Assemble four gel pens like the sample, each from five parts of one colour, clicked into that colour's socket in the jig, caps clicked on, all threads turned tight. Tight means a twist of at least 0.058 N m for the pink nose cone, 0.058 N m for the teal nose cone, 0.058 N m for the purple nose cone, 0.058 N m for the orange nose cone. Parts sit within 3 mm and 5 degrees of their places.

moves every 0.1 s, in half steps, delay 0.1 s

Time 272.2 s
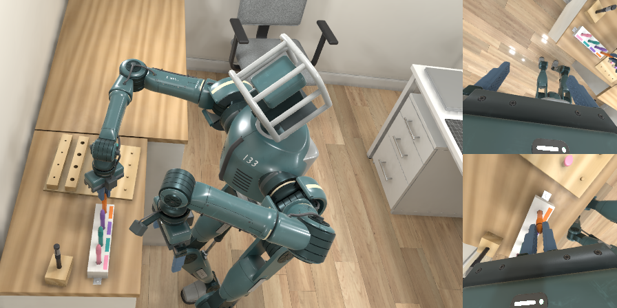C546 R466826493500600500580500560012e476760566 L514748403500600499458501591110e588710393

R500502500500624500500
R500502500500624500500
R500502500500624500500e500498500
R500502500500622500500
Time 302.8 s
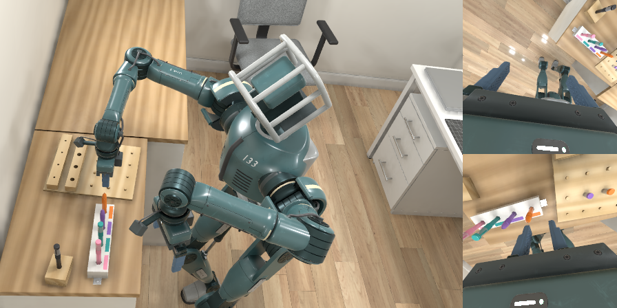C546 R466815502500600499497501600034e478754574 L514748403500600499458501591110e588710393

R496538605500504500500
R497544601
R495552598502504501500
R496560588
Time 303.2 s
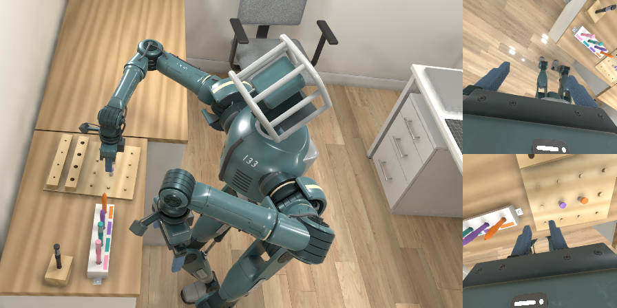C546 R465822522500600499499501600034e487759593 L514748403500600499458501591110e587710393

R497568570
R499572549501502498500
R499560527
R500544508
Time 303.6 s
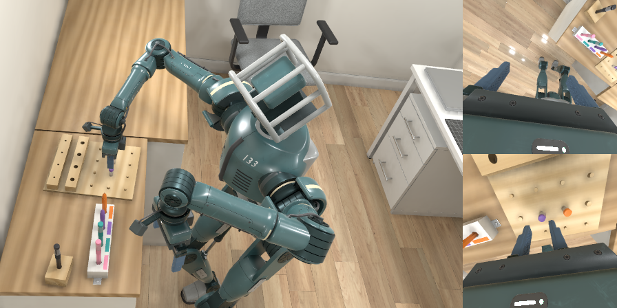C546 R465838538501600500501500600034e494764603 L514748403500600499458501591110e588710393

R500522500
hold
R500500500
hold
R500504500
R499526502e495502495
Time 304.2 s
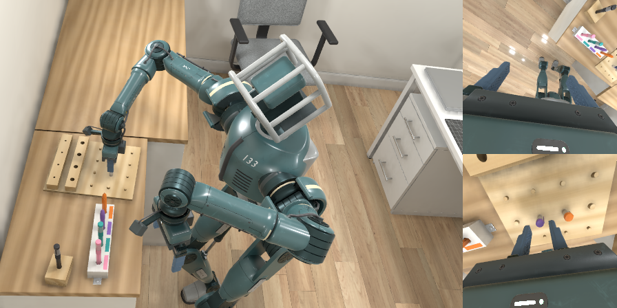C546 R465842538501600500502500600034e494765603 L514748403500600499458501591110e588710393

R499546502e493508490
R498538499e494510492
R498520499499500502500e495502495
Re499502498
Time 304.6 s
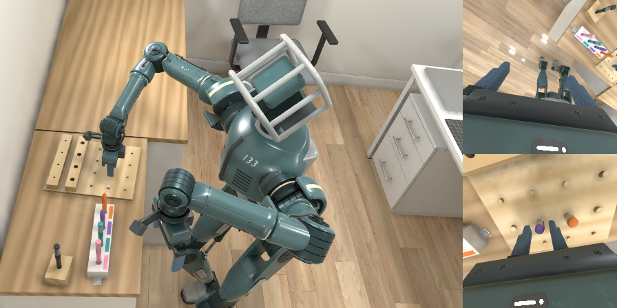C546 R465849538501600500502500600034e493767602 L514748403499600499458501591110e588710393

hold
hold
R500500500500500500466
hold
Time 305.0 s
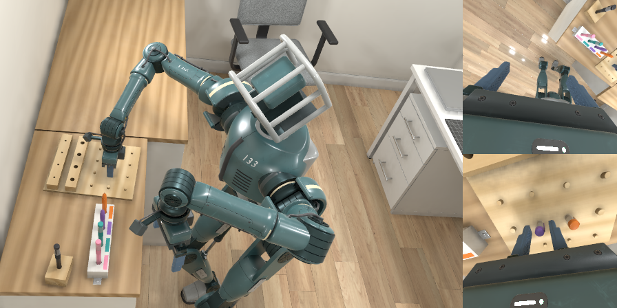C546 R464849538500600500501500600034e492767602 L514748403500600499458501591110e587710393

hold
hold
hold
hold
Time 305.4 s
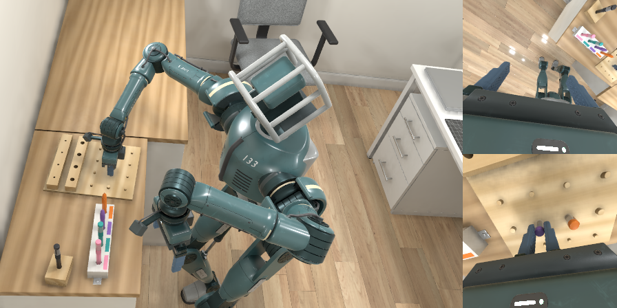C546 R464849538500600500501500600017e492767602 L514748403500600499458501591110e587710393

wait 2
R502480501
R501456498
R499430489
R501416475
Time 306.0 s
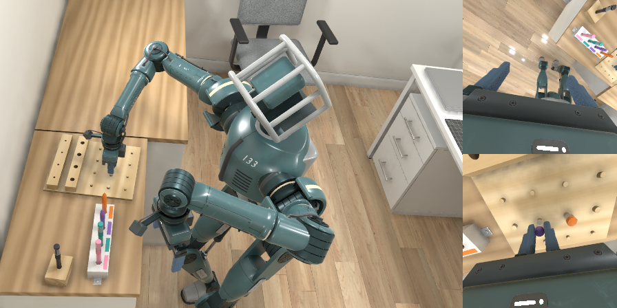C546 R465845538500600500501500600017e493766603 L514748403500600499458501591110e587710393

R502414457500498500500
R503420438
R502428426501496498500e463470448
R502436418e459468437
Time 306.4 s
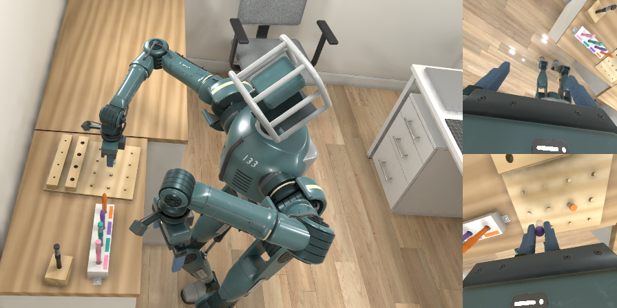C546 R465828530500600500500500600017e490761599 L514748403500600499458501591110e587710393

R503444414500496500500
R502450409
R501454407500496500500
R502462403500496500500
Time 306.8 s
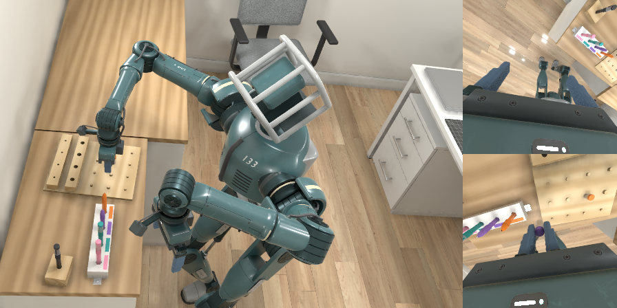C546 R465815512500600500498500600017e482755585 L514748403500600499458501591110e587711393

R503470401
R503478399499496502500
R505492402e487488405
R504506410498496499500
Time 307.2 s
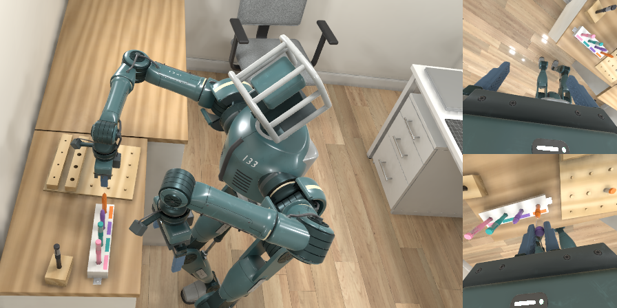C546 R466809491500600500495500600017e477752565 L514748403500600499458501591110e587711393

R503520437
R500528469
R499520489
hold
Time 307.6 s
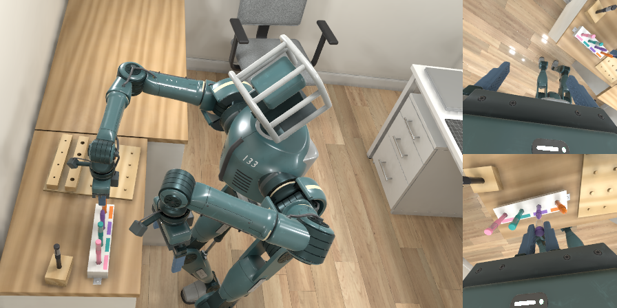C546 R467812478501600500494500600017e476753552 L514748403500600499458501591110e587710393

hold
hold
R499522502
R499542502
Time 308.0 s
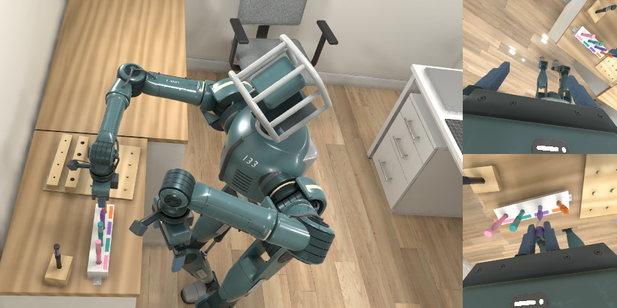C546 R467813477500600499494501600017e476753551 L514748403500600499458501591110e587710393

R499546502
R500536500
R500528500
R500522500
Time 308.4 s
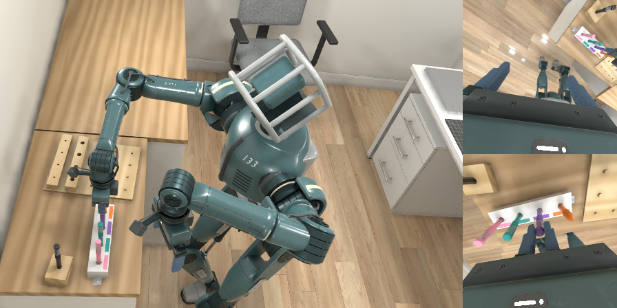C546 R467822477501600500494500600017e475757551 L514748403500600499458501591110e587710393

R502516501
hold
R499506502
R499498502
